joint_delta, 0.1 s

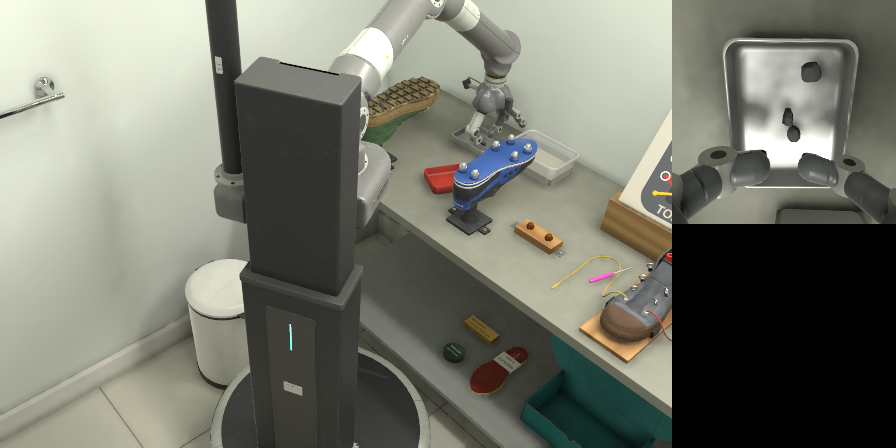R joints 6 68 -22 67 11 58 -20, 714 -214 38, 0 -1 -100, 88 -47 1, 20, tips 0 -23 158, 30 121 160, 0 21 161, -30 124 157. Torso joints 809. Base. Camera -1080 -454 1176, 72 28 -64, 37 -93 1

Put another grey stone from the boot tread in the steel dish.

R491466494523490515498499t500500500i500505496m500500500r500500500 B500500500
